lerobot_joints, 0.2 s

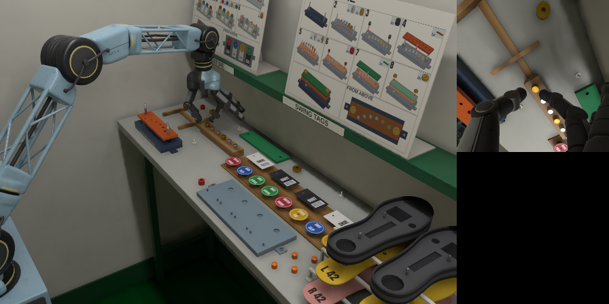R joints -21 41 -10 61 6 78 51, 849 225 67, 0 -1 -100, 79 -62 1, 24, tips 0 -25 176, 30 125 157, 0 22 178, -30 125 157. Torso joints 258. Base. Camera 68 -1015 783, 50 70 -51, 81 -58 -1
{"j1.pos": -21.0, "j2.pos": 41.2, "j3.pos": -9.6, "j4.pos": 60.9, "j5.pos": 6.0, "j6.pos": 78.2, "j7.pos": 50.8, "grip.pos": 16, "thumb_x.pos": 0.0, "thumb_y.pos": -24.6, "thumb_z.pos": 175.9, "index_x.pos": 30.3, "index_y.pos": 124.6, "index_z.pos": 156.8, "middle_x.pos": 0.0, "middle_y.pos": 22.4, "middle_z.pos": 178.1, "ring_x.pos": -30.3, "ring_y.pos": 125.0, "ring_z.pos": 156.8, "t1.pos": 257.6, "forward.pos": 0.0, "left.pos": 0.0, "turn_left.pos": 0.0}

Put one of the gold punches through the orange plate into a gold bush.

{"j1.pos": -20.9, "j2.pos": 41.4, "j3.pos": -9.6, "j4.pos": 60.7, "j5.pos": 6.0, "j6.pos": 78.2, "j7.pos": 50.6, "grip.pos": 16, "thumb_x.pos": 0.0, "thumb_y.pos": -25.1, "thumb_z.pos": 175.8, "index_x.pos": 30.3, "index_y.pos": 125.1, "index_z.pos": 156.6, "middle_x.pos": 0.0, "middle_y.pos": 22.5, "middle_z.pos": 178.1, "ring_x.pos": -30.3, "ring_y.pos": 124.3, "ring_z.pos": 156.7, "t1.pos": 257.5, "forward.pos": 0.1, "left.pos": 0.0, "turn_left.pos": 0.0}
